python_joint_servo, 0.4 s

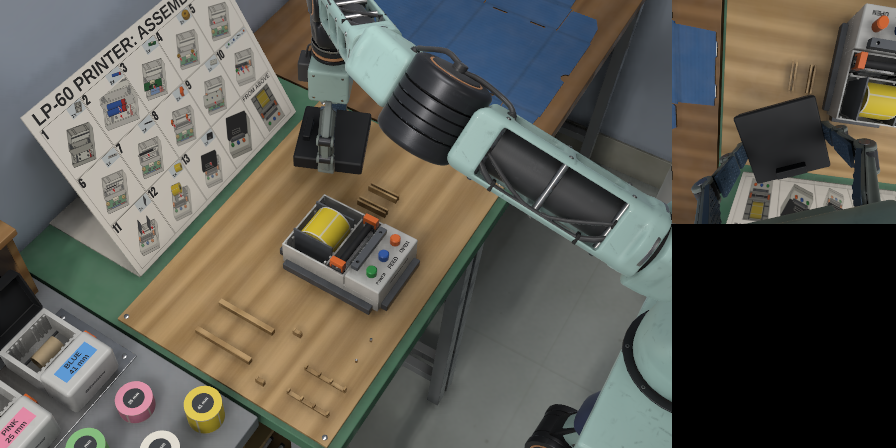R joints -11 69 -56 69 56 69 112, 632 -179 79, 1 0 -100, -39 92 0, 115. Torso joints 399. Base. Camera 120 628 1093, 32 -52 -79, -85 -53 0
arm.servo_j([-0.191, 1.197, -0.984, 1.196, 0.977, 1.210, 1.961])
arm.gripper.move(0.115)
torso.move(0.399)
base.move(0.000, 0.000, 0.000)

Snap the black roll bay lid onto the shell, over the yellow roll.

arm.servo_j([-0.261, 1.068, -0.885, 1.351, 0.850, 1.120, 1.253])
arm.gripper.move(0.101)
torso.move(0.400)
